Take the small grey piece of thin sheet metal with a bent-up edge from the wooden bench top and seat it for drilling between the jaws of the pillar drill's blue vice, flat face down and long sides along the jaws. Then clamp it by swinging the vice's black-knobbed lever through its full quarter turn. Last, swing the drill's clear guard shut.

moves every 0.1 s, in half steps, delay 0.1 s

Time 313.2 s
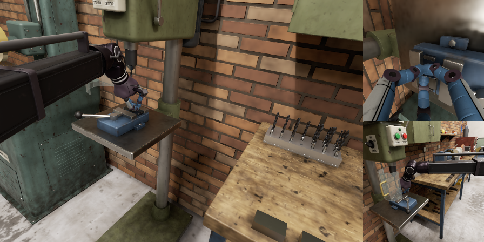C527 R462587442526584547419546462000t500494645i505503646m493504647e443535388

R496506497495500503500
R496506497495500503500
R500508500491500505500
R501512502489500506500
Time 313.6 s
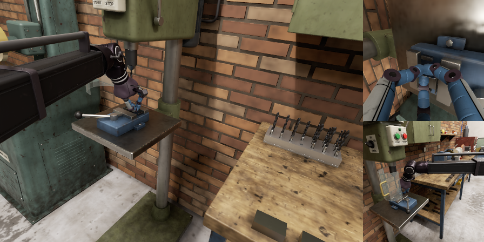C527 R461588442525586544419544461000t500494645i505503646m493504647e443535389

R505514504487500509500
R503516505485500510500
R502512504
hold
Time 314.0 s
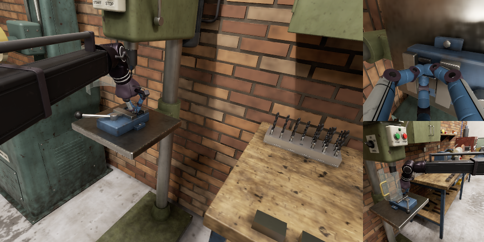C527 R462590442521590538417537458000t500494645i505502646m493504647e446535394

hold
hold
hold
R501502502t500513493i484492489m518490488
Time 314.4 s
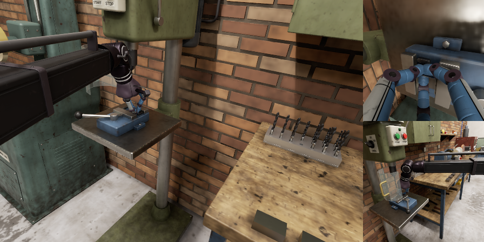C527 R462590442521591537417536458000t500494646i505502646m493504647e446535395

R503502501502500499500t500501500i500501500m501500500
Rt500499500i501501500m499500500
R503500501t500501499m501500499
R502498499505502497500t500501499m501500499
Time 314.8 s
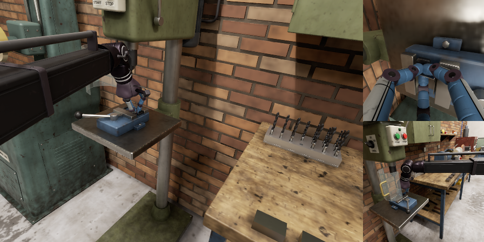C527 R462590442521591537417536458001t500491647i505502646m490505648e446535395

R502496499507502496500t500502499m502499499
R500490496512500493500t500496499i507504500m497502499
R497482490518500491500t500498499i506503500m499501498
R492474477524502490500t500493500i511507500m494504498
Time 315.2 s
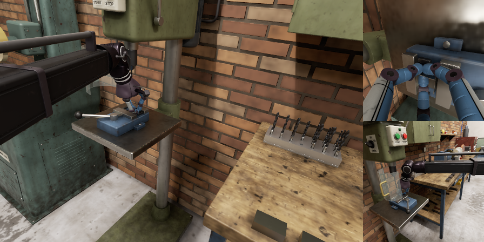C527 R462589442523589540418540460006t500489646i509504645m489506647e445535392

R484468461527506488500t500497501i508505501m498501500
R474468442528510489500t500492501i507505501m494503501
R463468422528512492500t500495501i502502501m497502501
R451472408526516498500t500491500i505504500m493504500
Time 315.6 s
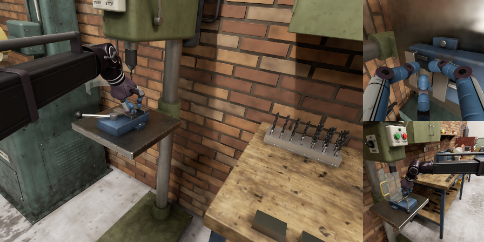C527 R459585435530581551419549469022t500482647i517510646m484509647e439535379

R438474397523520501500t500498500i501501500m498501500
R424478395523524506500t500494500i506503500m494503500
R410480398521528509500t500498500i502501500m498501500
R395484409521532514500t500492500i507504500m493504500
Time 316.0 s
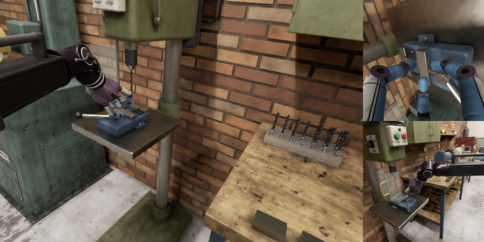C527 R449581420534575557415551484032t500476647i521512646m479512647e428535360

R386488422520536517500t500498500i502501500m498501500
R381494446518540517500t500494500i505503500m495503500
R378498467517544518500t500497500
R384502496512544518500
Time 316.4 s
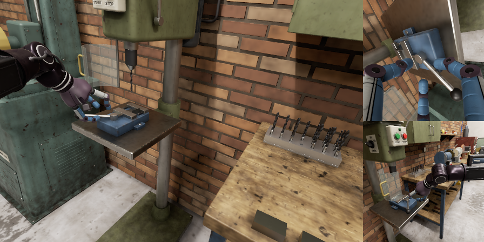C527 R432579410539572557410544506043t500470647i525515646m475514647e411535350

R393508516508542519500
R410516532500536521500
R430526535493530522500t500501500m501500500
R453536534485522524500t500504499i496497499m505497499
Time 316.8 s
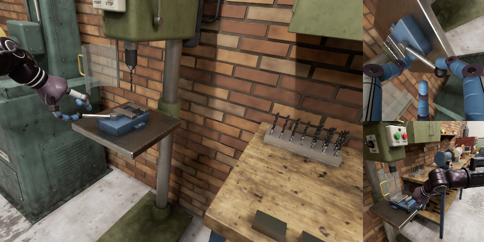C527 R418581413542575550409534525045t500470647i527515646m474515647e397535357

R473540530479514525500t500502500i499499500m501499500
R487540527476508524500t500503499i497498499m503498499
R496536522475504522500t500499500i500500501m499501500
R498526517480502517500
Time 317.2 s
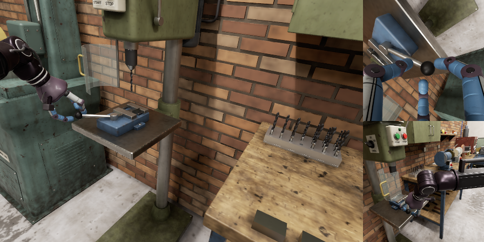C527 R415587417536585539408526528039t500473646i524514646m476513646e397535368

R499518512486500512500
R499510507491500509500
hold
hold
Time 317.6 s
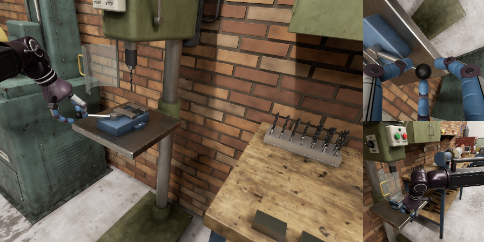C527 R414589418531589534406523526042t500471646i525514647m475514646e399535373

hold
R500500500500500500500
hold
Rt500502501i497499500m501499501
Rt500508501i495497500m506496501
Rt500511500m509495500
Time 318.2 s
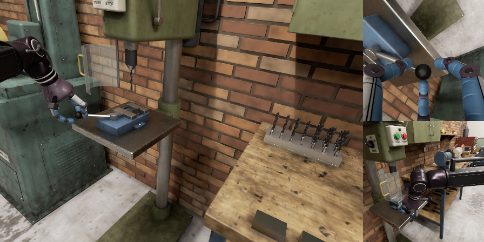C527 R414589418531589533406523526038t500474647i523513647m476514647e399535373

Rt500506500i495497500m505497500
Rt500501500i495497500m505497500
Rt500504498i496498498m505497498
Rt500511495i490494494m513492493
